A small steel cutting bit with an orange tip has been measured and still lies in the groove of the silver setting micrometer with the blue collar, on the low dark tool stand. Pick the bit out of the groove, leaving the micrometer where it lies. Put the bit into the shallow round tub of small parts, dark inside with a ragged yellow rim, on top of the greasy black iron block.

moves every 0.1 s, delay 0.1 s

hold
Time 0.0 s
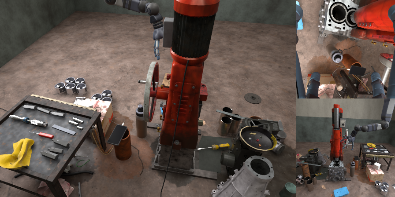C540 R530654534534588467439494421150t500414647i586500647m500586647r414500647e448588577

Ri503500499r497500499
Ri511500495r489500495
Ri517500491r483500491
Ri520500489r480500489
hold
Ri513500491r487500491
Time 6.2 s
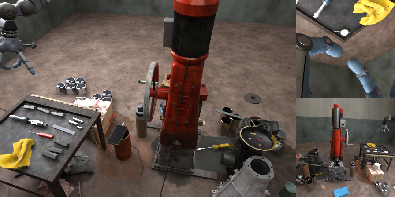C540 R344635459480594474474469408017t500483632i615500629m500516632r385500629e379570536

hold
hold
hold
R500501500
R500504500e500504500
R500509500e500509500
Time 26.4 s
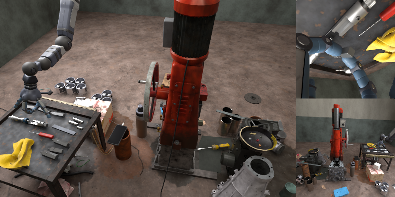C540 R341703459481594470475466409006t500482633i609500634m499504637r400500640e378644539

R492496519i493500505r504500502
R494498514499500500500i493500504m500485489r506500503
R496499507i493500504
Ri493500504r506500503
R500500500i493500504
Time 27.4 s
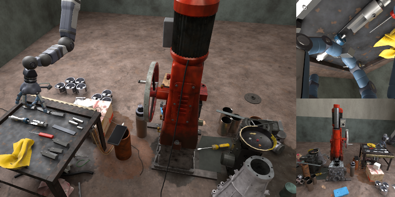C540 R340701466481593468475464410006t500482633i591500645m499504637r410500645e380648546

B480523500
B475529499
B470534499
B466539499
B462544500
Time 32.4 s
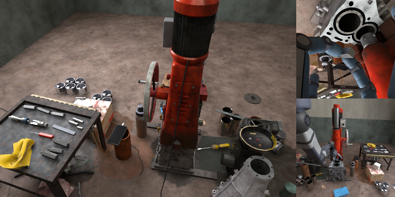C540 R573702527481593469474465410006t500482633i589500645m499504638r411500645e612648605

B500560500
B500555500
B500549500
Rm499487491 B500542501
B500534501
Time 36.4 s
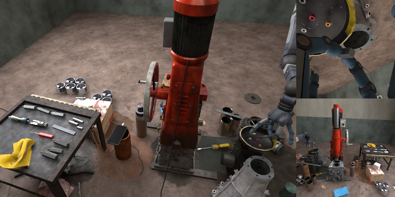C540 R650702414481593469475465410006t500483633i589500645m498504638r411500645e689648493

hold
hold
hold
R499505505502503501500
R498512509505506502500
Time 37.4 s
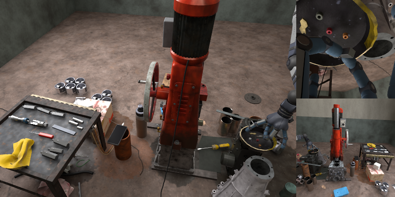C540 R649713420470595488460476412006t500483632i589500645m499504638r411500645e693641483

R504515498
R504513499
R503512499500500500500
R502510498
R502509498
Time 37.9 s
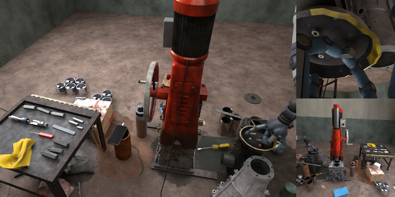C540 R651720419469595491458477412006t500483632i589500645m499504638r411500645e693640481

R501508500
R501507500
R501506499
R501506499
hold
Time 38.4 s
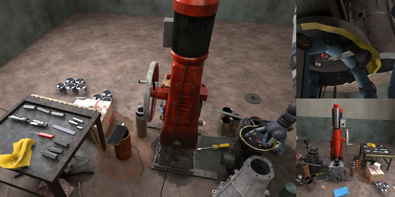C540 R651724419469595491458477412006t500483632i589500645m499504638r411500645e692639480

Rm499486490
hold
hold
Rt500504497m500493495
Rt500501500m500499500
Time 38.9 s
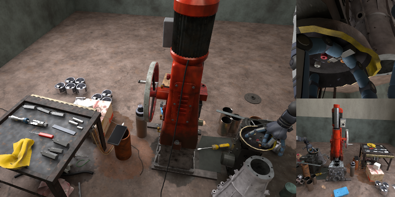C540 R651724419469595490458477412006t500483632i589500645m499505638r411500645e692639480

Rt500499500m500501499
Rt500499500m500501498
Rt500499499m500502497
Rt500498500i502500499r498500499
Rt500495500i505500498m500505498r495500498
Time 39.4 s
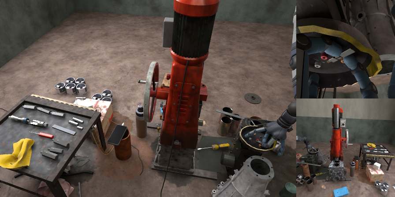C540 R651724419469595491458477412010t500481632i589500645m499507636r411500645e692639480

Rt500495500
R500500500t500495500
Rm500501500
R500499500
R500496500
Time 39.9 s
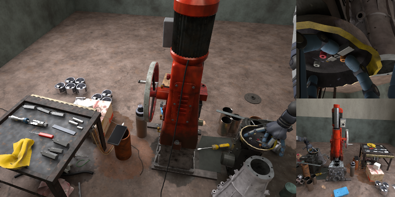C540 R651724419469595490458477412020t500475632i594500643m499511635r406500643e692639480

R500490500t500502500i505500497m500500499r495500497
R500484500t500503500i512500493m501503498r488500492
R500477500t500504500i516500490m501505498r485500490
R500471500t500503501i514500491m501504499r485500490
R500470500t500503500i510500493m500502499r490500493
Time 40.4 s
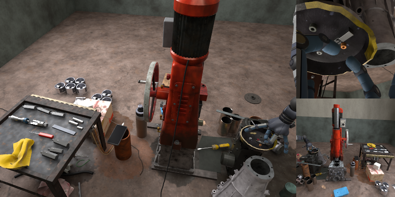C540 R651714419469595490458477412019t500479632i608500634m500514633r392500634e694640481

R500473500t500503500i506500495r494500496
R500481500t500503500r497500497
Rt500503500i501500499
R500499500t500503500i504500496
R500500500t500503500i504500496
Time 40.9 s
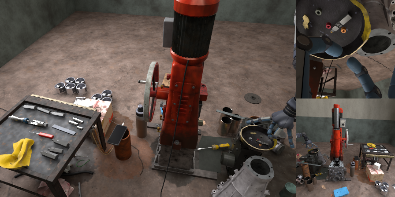C540 R651706419469595490458477412015t500483632i611500632m500514632r386500629e695638478

hold
Rt500502500i504500496
Ri504500496
Ri504500496
hold
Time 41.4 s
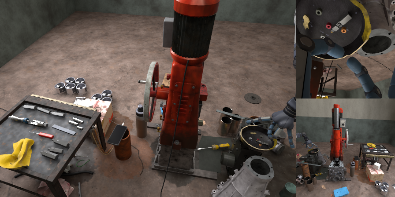C540 R651706419469595490458477412012t500486632i611500632m500514632r386500629e695638478

hold
hold
hold
hold
hold
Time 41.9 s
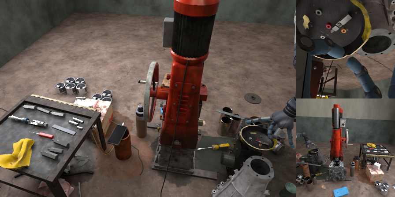C540 R651706419469595490458477412012t500486632i611500632m500514632r386500629e695638478

done
